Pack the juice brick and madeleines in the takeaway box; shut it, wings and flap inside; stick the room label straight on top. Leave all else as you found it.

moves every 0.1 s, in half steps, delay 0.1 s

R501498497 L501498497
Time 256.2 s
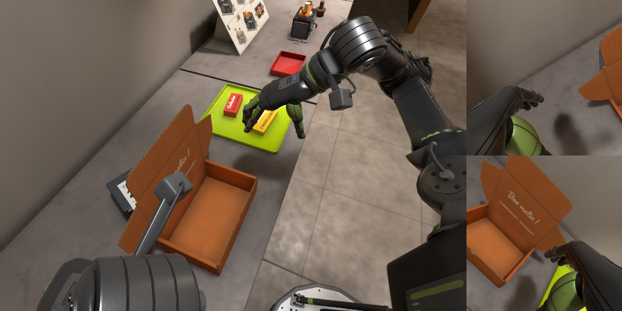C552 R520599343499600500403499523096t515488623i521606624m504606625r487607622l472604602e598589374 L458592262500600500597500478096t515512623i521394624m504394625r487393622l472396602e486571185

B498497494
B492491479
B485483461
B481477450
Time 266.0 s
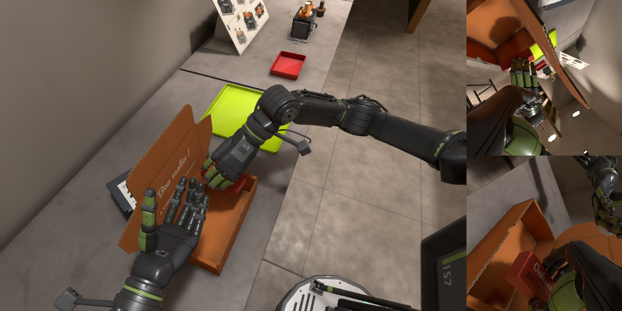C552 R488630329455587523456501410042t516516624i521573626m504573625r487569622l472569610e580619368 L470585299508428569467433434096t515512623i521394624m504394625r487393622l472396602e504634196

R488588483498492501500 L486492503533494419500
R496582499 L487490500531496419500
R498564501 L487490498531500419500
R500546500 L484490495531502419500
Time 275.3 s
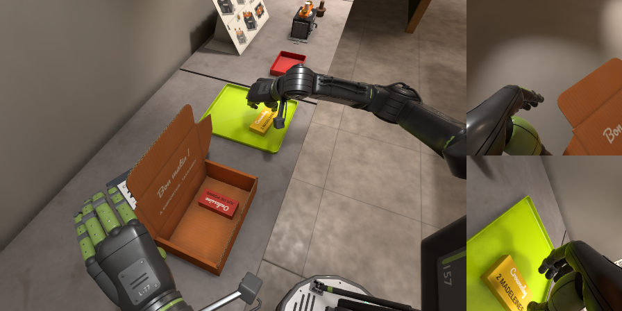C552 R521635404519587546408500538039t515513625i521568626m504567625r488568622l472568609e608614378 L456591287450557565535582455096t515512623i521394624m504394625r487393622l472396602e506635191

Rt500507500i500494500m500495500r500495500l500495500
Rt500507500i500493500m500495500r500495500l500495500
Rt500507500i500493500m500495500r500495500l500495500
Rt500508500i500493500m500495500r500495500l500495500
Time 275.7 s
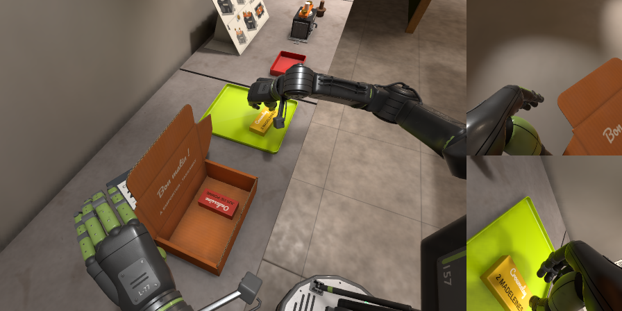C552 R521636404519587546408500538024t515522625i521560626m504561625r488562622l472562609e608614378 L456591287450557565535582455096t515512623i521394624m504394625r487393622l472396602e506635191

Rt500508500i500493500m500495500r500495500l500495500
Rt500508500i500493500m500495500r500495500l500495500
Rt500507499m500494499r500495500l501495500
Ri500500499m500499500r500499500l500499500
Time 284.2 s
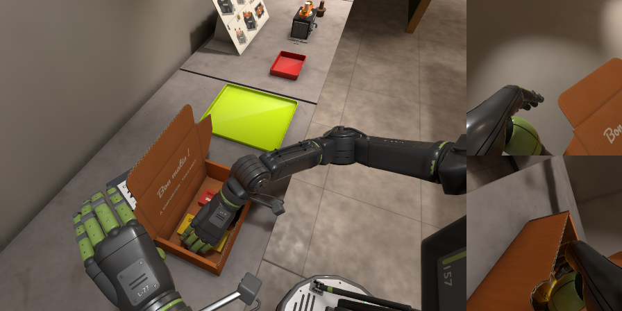C552 R477654307455587521458500409053t515513624i521581625m504581625r487576621l472588610e570630355 L456591286450557565535582455096t515512623i521394624m504394625r487393622l472396602e506635191

R502498499
hold
hold
R503498501
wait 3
Rt500507499i500496500m500497499
R502496499t501500500i500499500m500499500r500499500l500501500
Rt500498500i500502500m500502500r500502500l500502499
R502490499t500496500i500504500m500504500r500505500l500504499 L504498505
R504470499t500492500i500509500m500509500r500513500l500507497 L510500528
R506446498i500507500m500507500l500504499 L515502556
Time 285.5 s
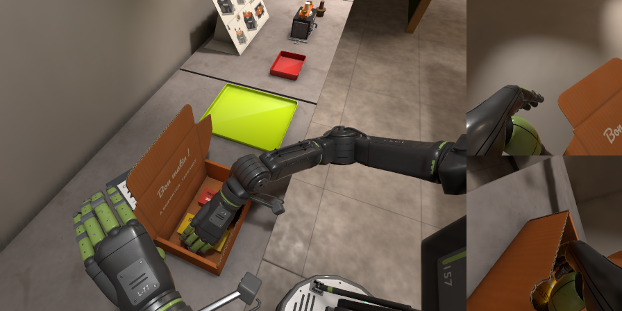C552 R477653307455587521458501409060t515509624i521584625m504584625r487580621l472591608e570629355 L456591287450557565535582455096t515512623i521394624m504394625r487393622l472396602e506636194

R508422499t500496500i500503500m500504500r500508500l500499500 L520504582
R512406504498500501500l500497502 L524504593
R523412524489506506500 L524504581500502500500
R534428543482514510500l500498501 L520508559
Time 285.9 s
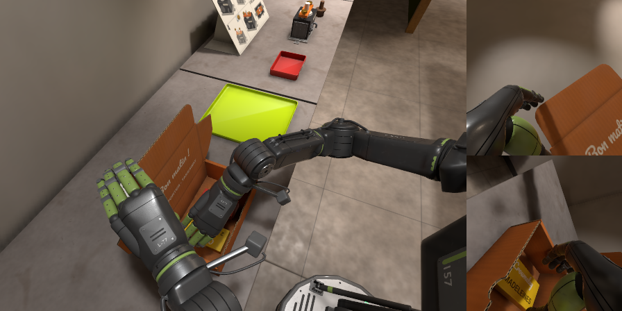C552 R479635308454586520458499409071t515504624i521589625m504590625r487590622l472592608e569622359 L460593305450558565536582455096t515512623i521394624m504394625r487393622l472396602e507637211

R541452558477520512500l500499500 L521516529
R542472562473520514500l500501500 L525522504
R541482564473520514500l500501500 L530522488
R539482565475520513500 L535520484i501505502
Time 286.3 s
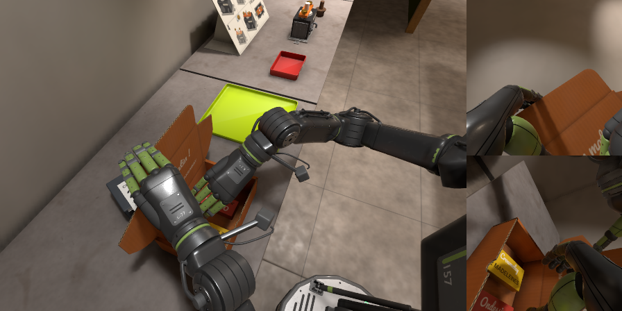C552 R487626320447584511447478418071t515504624i521589625m504590625r487590622l472592608e585625367 L465596310450557565535582455096t515512623i520389622m504394625r487393622l472396602e510641213

R538482567475522513500 L540526482i501507503e519522481
R536482566474522511500 L542534481i501510504e523528475
R529480566473520514500 L538544476i501512505
R522478564473520514500 L529556475i501515506
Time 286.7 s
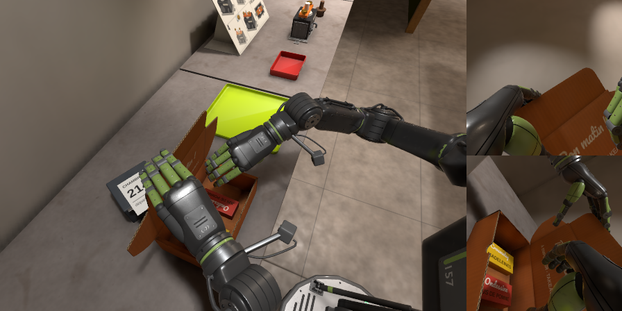C552 R496622335440580504438457434071t515504624i521589625m504590625r487590622l472591608e604626372 L474599306449555567534584457096t515512623i521385620m504394625r487393622l472395602e515647208

R511476564475520513500 L516568478i500518507
R501472563475522513500 L503580484i498521508
R487470561475522513500 L491578493i497521507
R482466559475520513500 L486566496497498497500i497514504
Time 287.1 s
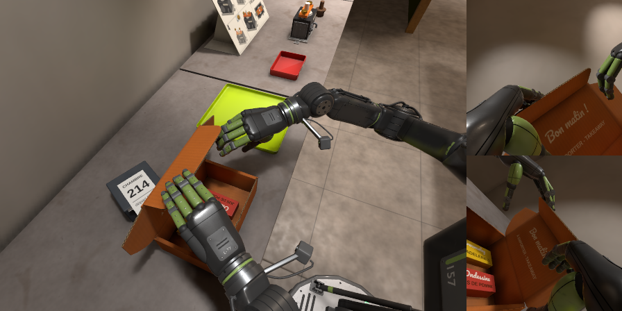C552 R498616349432573498435439455071t515504624i521589625m504590625r487590622l472591609e613627372 L479611302450556566534583455096t515512623i523396625m504394625r487393622l472395602e523653201

R480464558475520513500 L481556500i497511503
R478462558475522513500 L478546503i497507502
R472460560475522513500 L484532503i498503500
R466462560475520513500 L492510501i499498500m500503501r500503501
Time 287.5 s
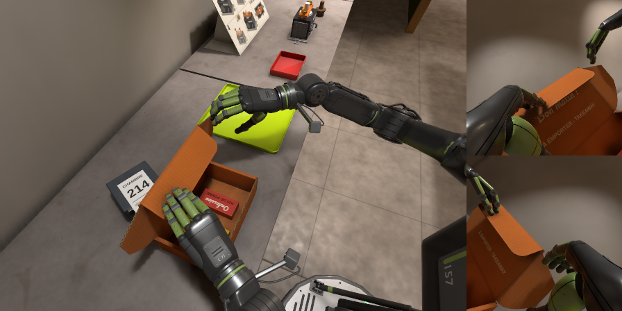C552 R493608362425566495437426478071t515504624i521589625m504590625r487590622l472591609e610629371 L475621303449556565534583455096t515512623i520405627m504391625r488391621l472395602e527655200

R448472558481516511500 L499478496i500495499m500504501
R431482551486512509500 L504446494i500493498r500504501
R433494534493508505500 L508416493i501493498
R447502518 L506402487i501494498m499500500r499500500
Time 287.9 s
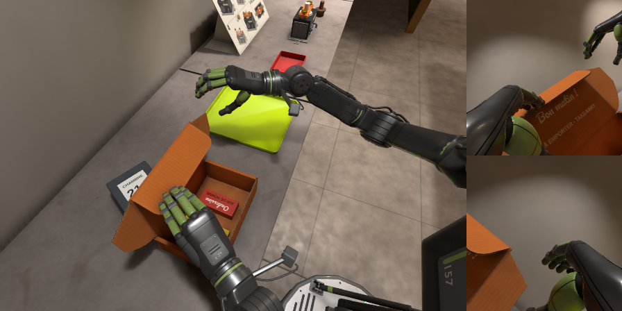C552 R480603375420559494441419496071t515504624i521589625m504590625r487590622l472591609e597629369 L475614303450557565535582455096t515512623i520400626m504395626r488394622l472395602e521652203

R472500505 L480426467m500499500r500499500
R493498498 L449462446e454458446
L426490433499500498500e466460421
L418504427e478464419
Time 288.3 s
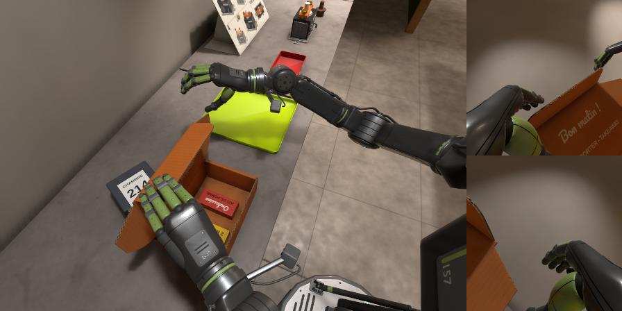C552 R475603377420559495441419496071t515504624i521589625m504590625r487590622l472591609e593629368 L468601295450558565535582454096t515512623i521396625m504394626r488393622l472395602e512643194

L414510430
L415510438498500501500
R502496499 L408508462
L406510490
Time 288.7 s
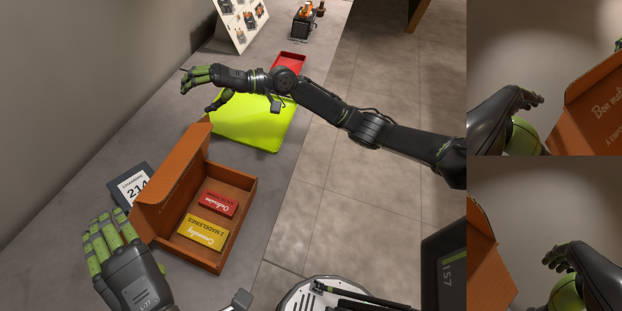C552 R475603376419559495441419496071t515504624i521589625m504590625r487590622l472591609e593629368 L449603282450559564536581453096t515512623i521396625m504394626r488393622l472395602e508634180

L424510513
L446506523500500500500
L474502517
hold
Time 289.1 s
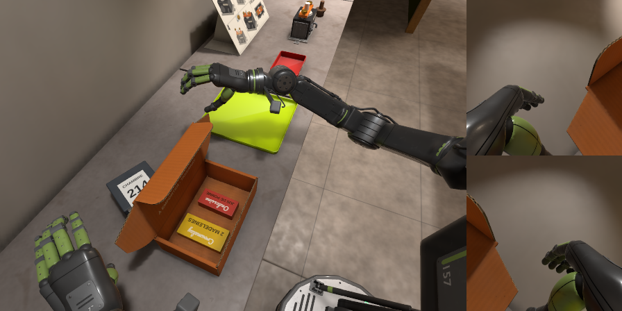C552 R474603377420559495441419496071t515504624i521589625m504590625r487590622l472591609e593629368 L434605284451559564536581453096t515512623i521396625m504394626r488393622l472395602e502628184

hold
hold
L502498499
hold
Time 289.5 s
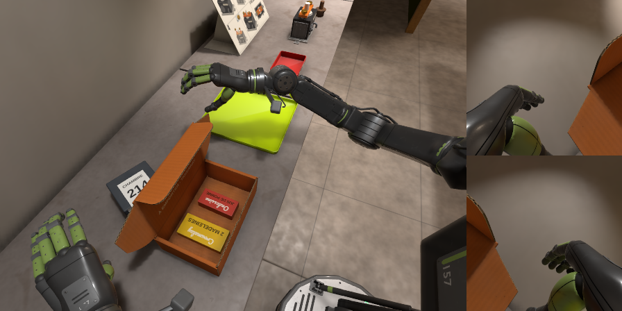C552 R475603376419559495441419496071t515504624i521589625m504590625r487590622l472591609e593629368 L434605285451559564536581453096t515512623i521396625m504394626r488393622l472395602e503629184

R493500492t500493500i500507500m500507500r500507500l500506497 L499500509t500495502i500505501m500505500r500505500l500504502
R481504481 L497504527i500505501
R472506474501498502500m500505500 L496506537i500503500r500504500
R472504474 L497508539t500494501m500504500r500504500
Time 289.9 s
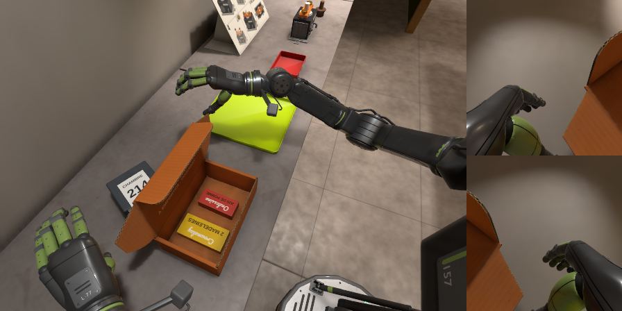C552 R471604373419559495441419496084t515497624i521596625m504596625r487596622l473594607e590630366 L433606290451559564536581453091t515508624i520405627m504399626r488398622l472399604e502629189

R483502476 L502506531t500495500m500504500r500504500
R497498473 L512500521i501492498m500504500r500504500l500496498
R513496470 L525496510t500493501i500497499m500501500
R529496467 L540496501500502500500t500480501i500506501m500505500l500498499
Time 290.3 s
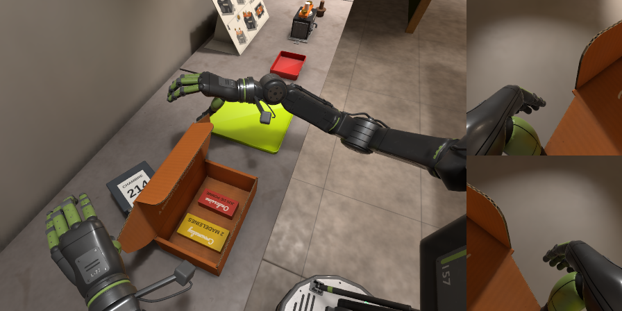C552 R469605369419559495442419495085t512496624i521596625m504596625r487597622l473594607e589631365 L434607295451559564536581453086t513502624i521401626m504403626r488403622l472396602e502632194

R536498462 L552496497t503470500i500515502m500508500
R533498455t506503501 L558494501t505477500i500511501
R527500448t509504502 L559496511t506517499i500494498m500497500l500507504
R522502452 L552498516t503531498i500490497
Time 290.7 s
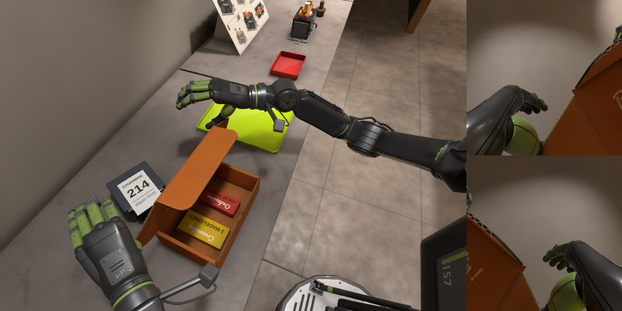C552 R476605360419559494442419495083t515498625i521596625m504596625r487597622l473594607e594635363 L445607295452559565535581453056t514482626i521412628m504409626r488403622l472398603e506637194

R515502452500500494500 L548500522496498495500t503532497
R508504455500500483500t501500500 L540502524488498489500t502519496
R499502460501500478500 L532504525483500487500
R493502468503500478500t499499499 L521504524483500487500t501503498
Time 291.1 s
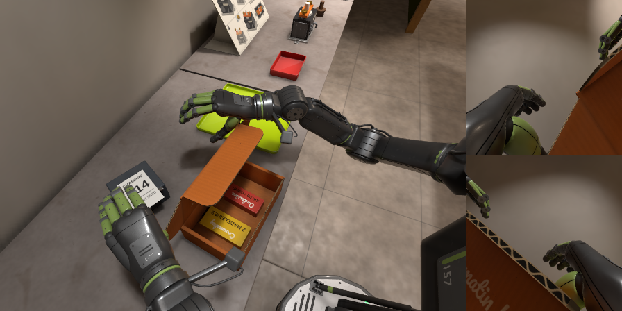C552 R478606351426567495434425495083t517499625i521596625m504596625r487597622l473594607e591637361 L454608300455567560540575447096t516515622i521404625m504404626r488403622l472403606e507638200

R494502477503500484500 L513502519487500492500t501498500
R498500488500500494500t498499500 L508500510494500496500t501495501
R500500494t498499500 Lt503493502
Lt501492502
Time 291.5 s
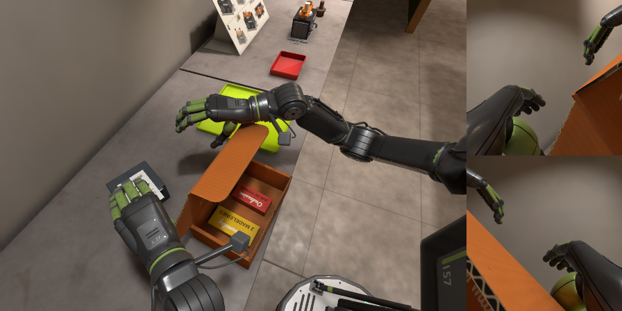C552 R477607348431572495428431495084t516497625i521596625m504596625r487597622l473594607e587635361 L455609303459572556544569443092t516511622i521404625m504404626r488403622l472403606e505636203

L501498497t501493501
R500484500 L495498491t501494501
R497458503 L483496481t501496501
R503432509 L473494476503500501500t500497501
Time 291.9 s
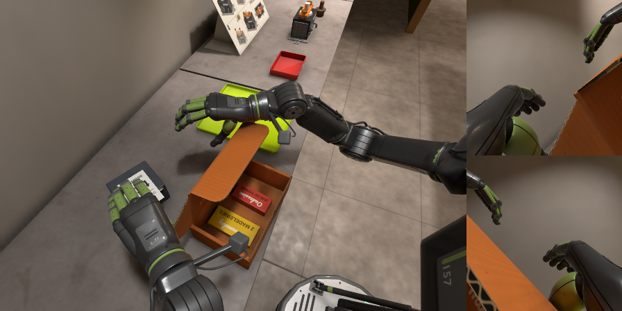C552 R477603349431572495428430495084t515497624i521596625m504596625r487597622l473594607e586634362 L454609301458572555544569443084t517503624i521404625m504404626r488403622l472403606e504635202

R520414514 L464494476506500504500t499499500
R545412520 L462494481510500509500t499501500
R569426523 L463496490515498512500t499501500
R586452523500498500500 L466496493515498512500t499501500
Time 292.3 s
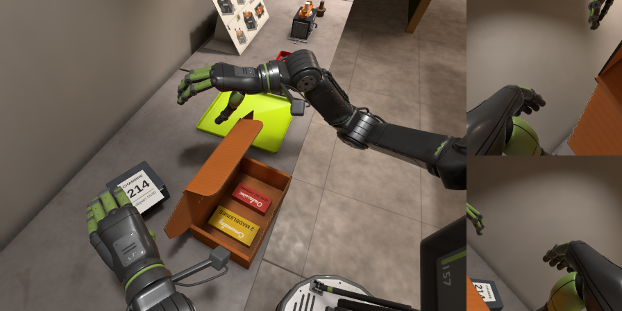C552 R485586353430572495429430495084t515497624i521596625m504596625r487597622l473594607e586625368 L445608298454566560540575448084t516502624i521404625m504404626r488403622l472403606e505635198

R600480519500494500500 L469498496514500510500
R606502512500492500500 L478498497509500507500
R607512510500490500500
R604516506500490500500e604516500
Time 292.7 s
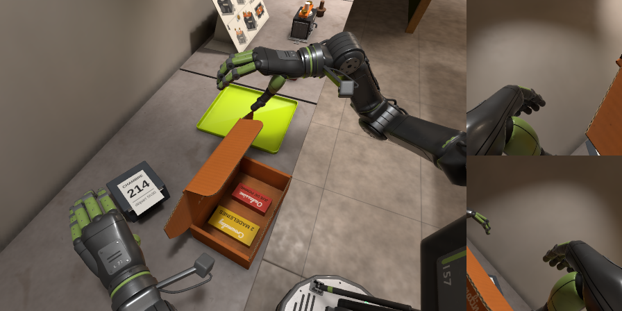C552 R508585356430571492429430491084t515497624i521596625m504596625r487597622l473594607e607625373 L440608298451559564536581453084t515503624i521404625m504404626r488403622l472403606e505636197

R602520503500490500500e596526484 L501498497
R594534491499488498500e582542467
R577554473499488498500e566558452
R556570455500488500500
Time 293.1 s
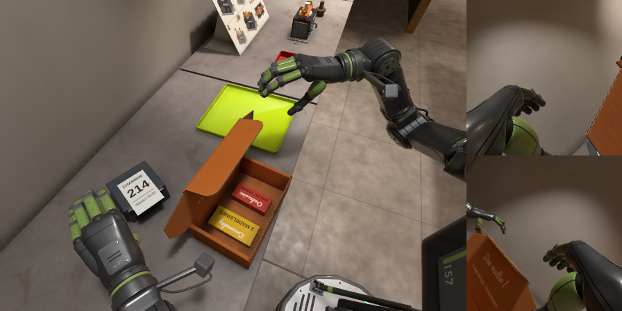C552 R528593354431571486431429485084t515497624i521596625m504596625r487597622l473594607e625634366 L440608298451559564536581453084t515503624i521404625m504404626r488403622l472403606e505635197

R535580443500488500500
R521584438497490499500
R511584435499490498500
R504580431500492500500
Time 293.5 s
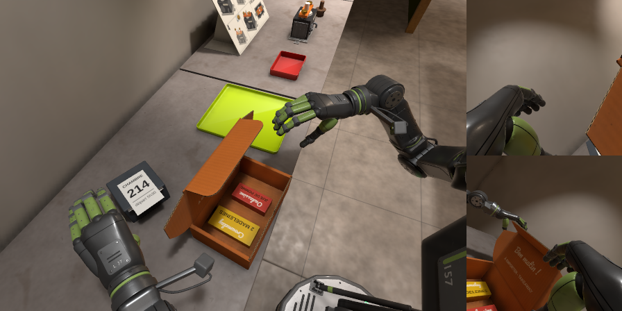C552 R533611341432571481432429480084t515497624i521596625m504596625r487597622l473594607e634647350 L440608297451559564536581453084t515503624i521404625m504404626r488403622l472403606e505636197

R492574429500494500500
R482568424500496500500e504538433
R473564421e494538432
R469554428e488532441
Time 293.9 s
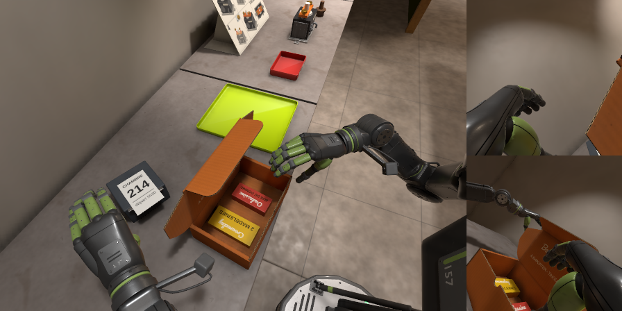C552 R529627325432571479433429478084t515497624i521596625m504596625r487597622l473594607e636656335 L440608298451559564536581453084t515503624i521404625m504404626r488403622l472403606e505636198

R472542442e484526453
R469528466e475518471
R463514490e461512492
R456504507e454506507
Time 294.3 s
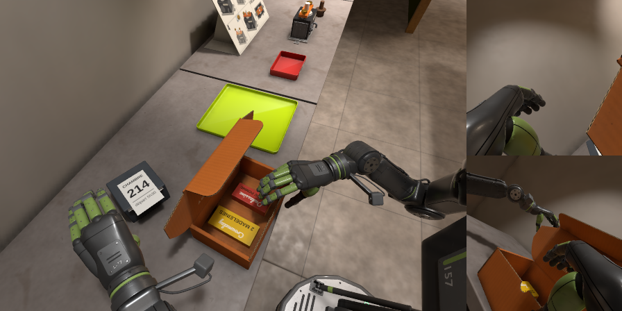C552 R521634317432571479433429478084t515497624i521596625m504596625r487597622l473594607e630661328 L440607297451559564536581453084t515503624i521404625m504404626r488403622l472403606e505636198

R457500517e453502516
R459498523e455500518
R459498523
R459498523
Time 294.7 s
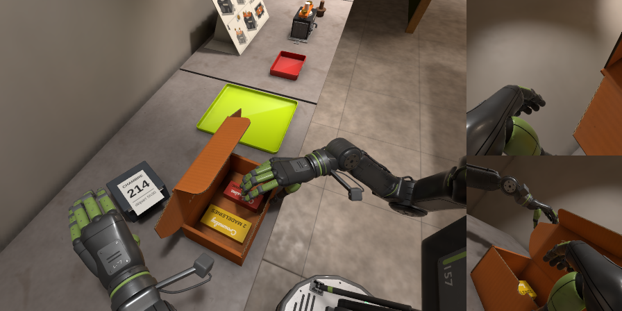C552 R511634322433571479432430478085t515497624i521596625m504596625r487597622l473594607e620661332 L440608297451559564536581453084t515503624i521404625m504404626r488403622l472403606e505636198

R462498519t499501500
R473498514
R487498506
Rt499501500
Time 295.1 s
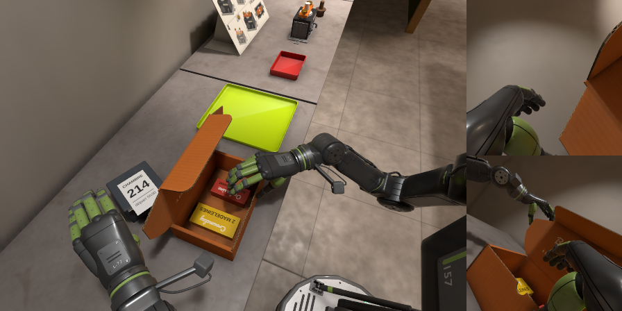C552 R505634325433571479432429478084t515497624i521596625m504596625r487597622l473594607e614660335 L440608297451559564536581453084t515503624i521404625m504404626r488403622l472403606e505636198

hold
hold
R526490508t500501500
R547482520
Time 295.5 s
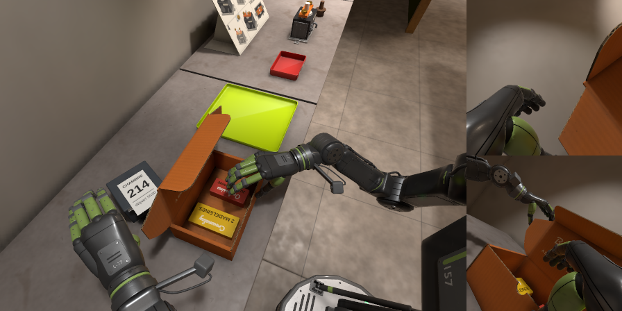C552 R507634326433571479433429479084t515498624i521596625m504596625r487597622l473594607e616660335 L440608297451559564536581453084t515503624i521404625m504404626r488403622l472403606e505636197

R548472547499504503500e539488520
R537460572498508507500t500499500e526484527
R529456583498510507500e518480534
R522454588500510506500e511478537
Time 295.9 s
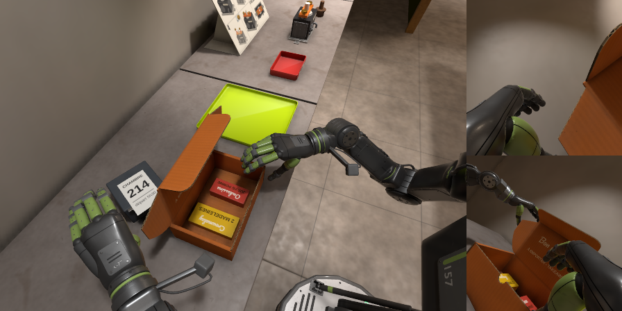C552 R515626340429568482434427483084t515497624i521596625m504596625r487597622l473594607e623656341 L440608297451559564536581453084t515503624i521404625m504404626r488403622l472403606e505636197

R509454588500510506500e496478537
R496454586498510507500e480478539
R475456581498510507500e462478538
R456456574500510506500e447476537
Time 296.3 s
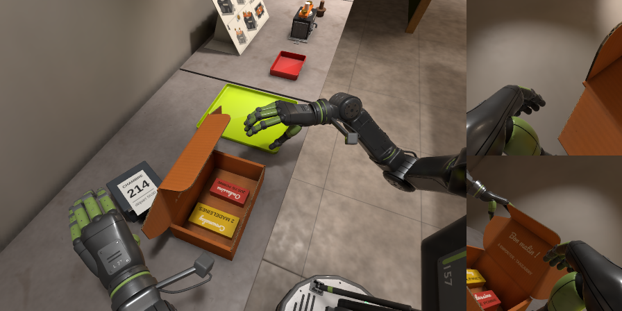C552 R514616359424564486437423488084t515497624i521596625m504596625r487597622l473594607e619651350 L440608298451559564536581453084t515503624i521404625m504404626r488403622l472403606e505636198

R443460568500508506500
R436462566500508506500
R433464563500510506500
R432466560500510506500
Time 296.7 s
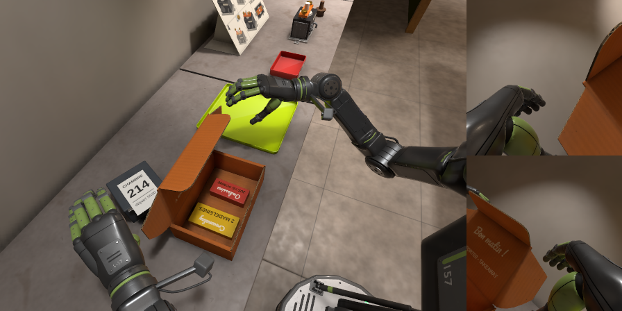C552 R500608375421561490440420492084t515497624i521596625m504596625r487597622l473594607e605645357 L440608298451559564536581453084t515503624i521404625m504404626r488403622l472403606e505636198

R423480548
R417492535501504502500
R425502522
R444506511
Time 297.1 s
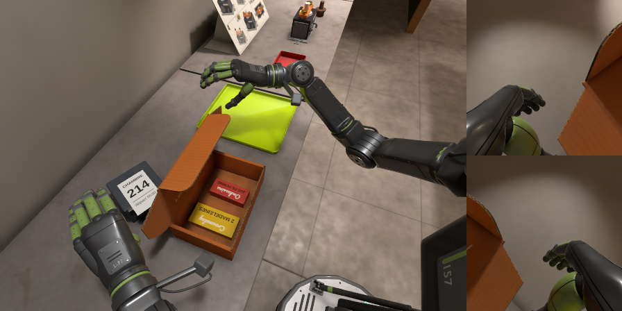C552 R484606384420559492441419494084t515497624i521596625m504596625r487597622l473594607e590638359 L440608298451559564536581453084t515503624i521404625m504404626r488403622l472403606e505636197

R471504502
hold
hold
hold
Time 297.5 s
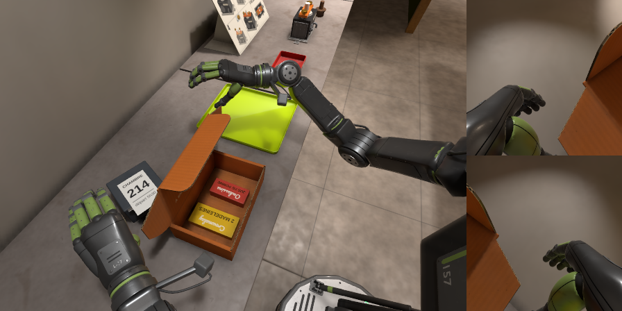C552 R480606384420559493441419494084t515497624i521596625m504596625r487597622l473594607e587637359 L440608297451559564536581453084t515503624i521404625m504404626r488403622l472403606e505636197

R489502481 L509504501500496500500
R477506464 L513510506502492499500
R478504461 L513508514
R485500469 L511502519
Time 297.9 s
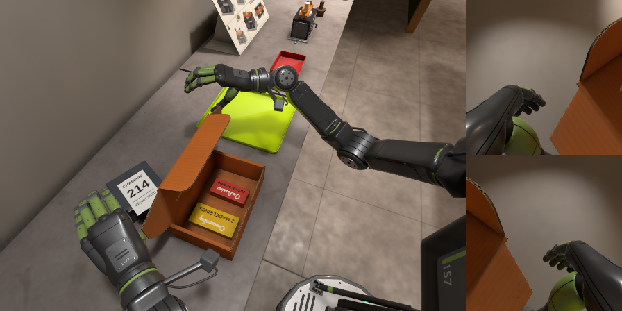C552 R476607379420559493441419494084t515497624i521596625m504596625r487597622l473594607e585639357 L442609299449559563538581455084t515503624i521404625m504404626r488403622l472403606e508639201

R500498477 L517498513
R516498480 L523498500
R523498481 L528496497500498500500
R524498479t502501500 L532496495
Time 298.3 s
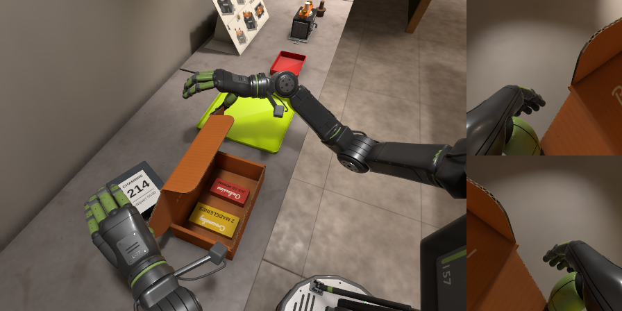C552 R478608375420559493441419494085t513497624i521596625m504596625r487597622l473594607e587641356 L446610301449559562538581455084t513503624i521404625m504404626r488403622l472403606e510642203

R524498473 L537496498t503500501
R524498466t505502501 L540498501t504499501
R525498462t506502501e515522482 L542498506t506498501
R522500459t507502501e512524479 L544498512t507496501
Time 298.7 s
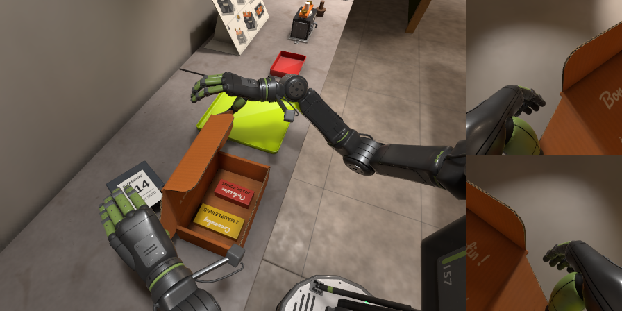C552 R484607370420559493441419494085t513496624i521596625m504596625r487597622l473594607e592644354 L454609300449559563537581455086t512505624i521404625m504404626r488403622l472403606e513645203

R515500457498502501500e511520482 L540500518
R508502457t504502501 L538500523t504497501
R501502461501500491500 L529502524494500494500t503498501
R496504465502500482500 L521502524485500488500
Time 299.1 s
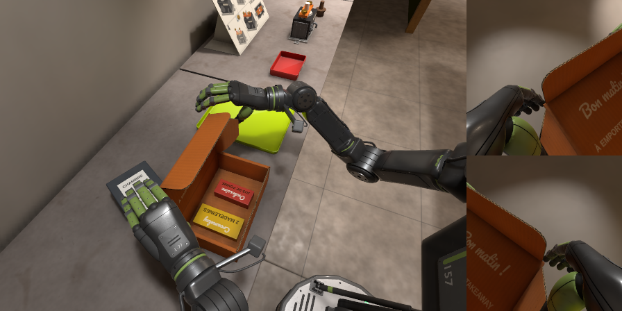C552 R486608362421561493439421494083t517498625i521596625m504596625r487597622l473594607e593647352 L461610304450561561539579453083t517502625i521404625m504404626r488403622l472403606e516647208

R490502465503500478500 L516502528483500487500
R488502466501500478500t502501500 L514502529483500487500t502499500e475472532
R492500477500502487500t504501500 L511502519490500491500e481478517
hold
